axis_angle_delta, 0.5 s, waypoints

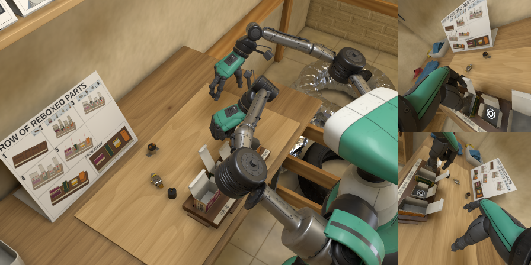R 597 -198 1052, 0 0 -100, 39 92 0, 94, tips 15 -8 124, 24 102 126, 7 101 125, -10 40 66, -21 39 60. L 504 -9 1046, 3 2 -100, -71 -71 -4, 13, tips 15 -27 125, 15 -66 126, 6 -44 74, -10 -40 66, -22 -39 60. Base. Camera 80 771 2009, 37 -57 -73, -83 -55 0

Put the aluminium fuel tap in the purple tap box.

right position: 0.1 0.1 0.0; rotation: -0.55 0.83 0.07 0.1; gripper: 9.4; thumb: 0.0 0.1 0.0; index: 0.0 0.0 0.0; middle: 0.0 0.0 0.0; ring: 0.0 0.0 0.0; little: 0.0 0.0 0.0
left position: 0.1 0.0 -0.1; rotation: -0.66 0.75 -0.07 0.1; gripper: 1.3; thumb: 0.0 0.0 0.0; index: 0.0 0.0 0.0; middle: 0.0 0.0 0.0; ring: 0.0 0.0 0.0; little: 0.1 0.0 0.0
base: 6.5 5.3 -0.1
